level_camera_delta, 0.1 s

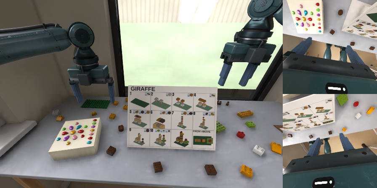R 308 166 354, 0 100 0, 100 0 -4, 60. L -165 233 350, 0 100 0, 100 0 -4, 110. Base. Camera 1255, 0 52 86, 100 0 0

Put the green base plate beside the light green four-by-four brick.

R500500501500500500500 L500500501 B554526498
